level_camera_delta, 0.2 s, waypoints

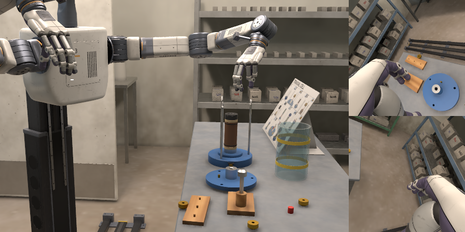R -284 127 1059, 0 100 0, 77 0 -63, 96, tips 15 -12 123, 21 106 124, 4 106 125, -13 107 122, -28 104 102. L 247 244 1506, 4 100 -3, 64 0 77, 63, tips 15 -8 124, 24 -86 126, 6 -86 125, -10 -40 66, -21 -39 59. Base. Camera 577, 0 23 97, 100 0 0

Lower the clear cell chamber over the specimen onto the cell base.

R500500501t500500500 L500500500501502500533t499542485i497460484m498461487r496436547l494457542 B499501500
